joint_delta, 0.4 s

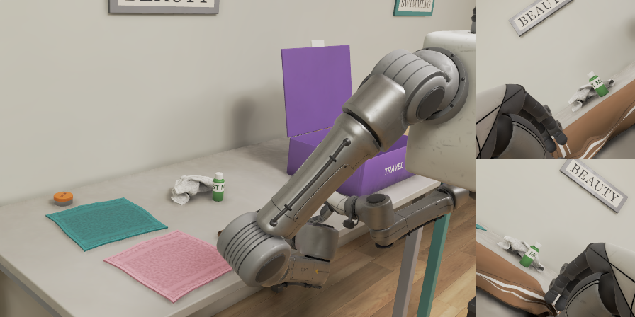R joints 11 33 -72 100 -63 -66 106, 497 -93 33, 64 5 -77, 77 0 64, 15, tips 16 35 134, 25 66 135, 6 66 135, -11 67 131. L joints 20 40 -85 103 -59 -74 115, 486 123 31, 64 -5 -76, -76 0 -64, 15, tips 16 -35 134, 25 -66 135, 7 -66 135, -11 -67 131. Torso joints 826. Base. Camera -357 1099 667, 66 -69 -31, -71 -71 7

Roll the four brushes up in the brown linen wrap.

R487502497512489493497509t500495500i500504500m500505500r500504500 L489502497510490492495509t499504500i500496500m500496500r500496500 B500500500
